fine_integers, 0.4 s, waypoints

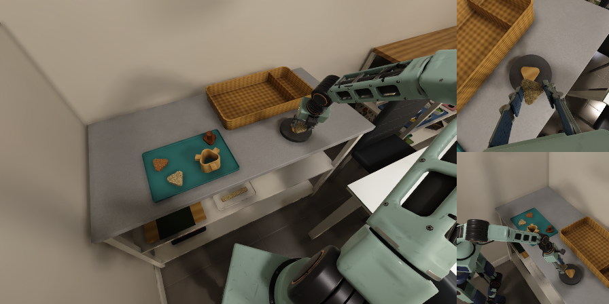R 640 -5 104, 43 0 -90, -1 -100 0, 50. Camera -8 153 696, 58 15 -80, 24 -97 0
63991,-535,10374,-30620,112,-7002,5010

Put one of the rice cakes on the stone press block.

67005,-651,9247,-30431,-874,-7064,4934
